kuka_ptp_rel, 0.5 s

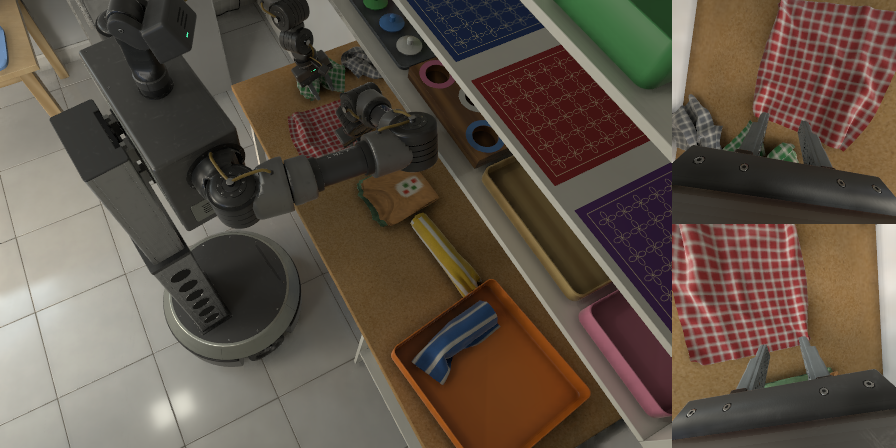R joints 94 19 -117 109 -50 -22 87, 523 -82 948, 30 23 -93, 95 -8 29, 42. L joints 89 29 -109 107 -51 -17 66, 539 120 949, 26 -28 -92, -95 9 -29, 42. Torso joints 822. Base. Camera -63 -752 2175, 27 35 -90, 82 -57 2

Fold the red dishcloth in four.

R: PTP_REL {A1 2.48, A2 -1.68, A3 1.23, A4 4.22, A5 -3.08, A6 6.18, A7 7.77}
L: PTP_REL {A1 2.97, A2 -0.90, A3 0.07, A4 5.30, A5 -4.70, A6 5.14, A7 8.54}
L: GRIP(45.1)
